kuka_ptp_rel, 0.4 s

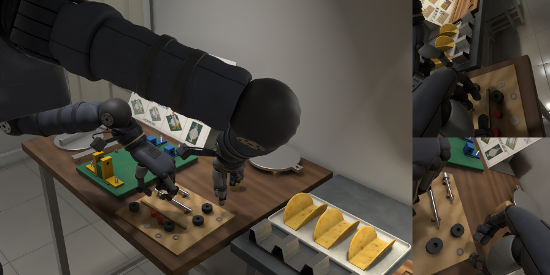R joints 64 60 -109 109 48 -21 16, 420 -194 79, 0 0 -100, 59 81 0, 19, tips 15 30 124, 23 63 125, 7 64 125, -10 40 66, -22 39 59. L joints 4 7 -59 110 7 -68 0, 291 -111 80, 0 0 -100, -50 87 0, 13, tips 17 -27 106, 17 -67 108, 6 -43 74, -10 -40 67, -21 -39 59. Torso joints 920. Base. Camera -164 -884 699, 55 70 -46, 79 -61 0

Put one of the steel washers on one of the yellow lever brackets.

R: PTP_REL {A1 -0.06, A2 -0.07, A3 0.09, A4 0.03, A5 -0.12, A6 -0.13, A7 0.12}
R: GRIP(18.3)
L: PTP_REL {A1 0.08, A2 -3.51, A3 -4.06, A4 -8.39, A5 -0.83, A6 5.41, A7 -2.30}
L: GRIP(13.2)
